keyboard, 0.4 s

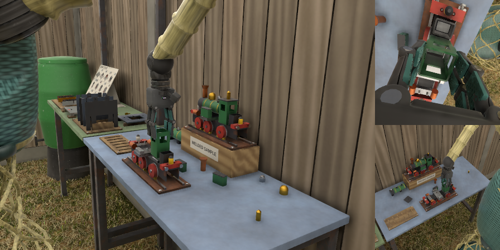R -87 308 1074, 0 100 0, -86 0 -51, 50. Base. Camera 484, 0 26 97, 100 -2 0

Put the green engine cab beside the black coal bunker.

> d1 f3 l1 x11
